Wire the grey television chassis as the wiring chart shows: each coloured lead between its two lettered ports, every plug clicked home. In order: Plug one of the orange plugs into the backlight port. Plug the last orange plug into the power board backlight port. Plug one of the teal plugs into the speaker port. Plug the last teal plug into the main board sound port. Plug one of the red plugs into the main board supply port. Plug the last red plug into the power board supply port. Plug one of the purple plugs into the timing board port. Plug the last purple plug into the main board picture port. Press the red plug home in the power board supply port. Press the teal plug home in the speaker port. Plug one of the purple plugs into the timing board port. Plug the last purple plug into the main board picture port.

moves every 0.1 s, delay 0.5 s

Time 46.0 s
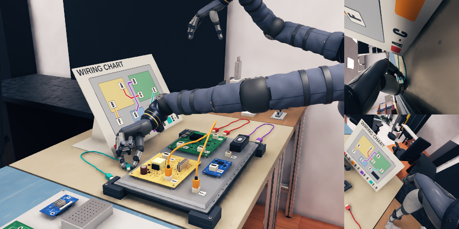C518 R531523563500600500404500528096t515488623i521606624m504606625r487607622l472604602e608519599 L467604456500564423600500501002t516467625i516442626m507456568r490459560l479459554e552552444

L517467498519506499500t501483494i503517493r499499498
L520468498519506498500t501480493i503520492m500499499
L524471497519506497500t502478492i504522491e513488458
L527476496519505497500t502476490i505524489
L530482496519505497500
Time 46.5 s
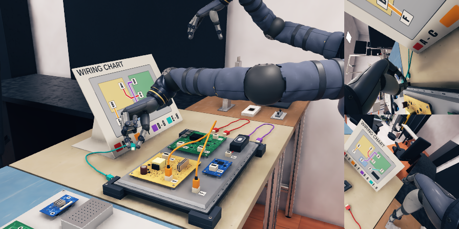C518 R531523563500600500404500528096t515488623i521606624m504606625r487607622l472604602e608519599 L472587455495580440600501493002t516466624i516443625m507456564r490458557l478458552e550541424

L533489497519506497500t502477491
L534493497519506496500
L535496497519506495500
L536498496518506495500
L536500496518506495500
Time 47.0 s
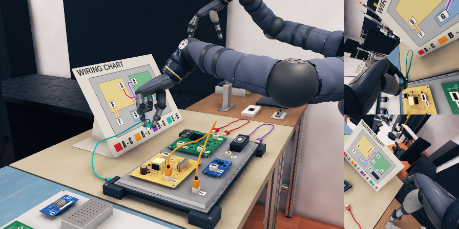C518 R531523563500600500404500528096t515488623i521606624m504606625r487607622l472604602e608518599 L484572455493596471599502483001t516465624i516443626m507455563r490457556l478458551e556535400

L535501497519506495500
L535501497519506494500
L535502497518505494500
L535503497518505493500
L535505498518506493500
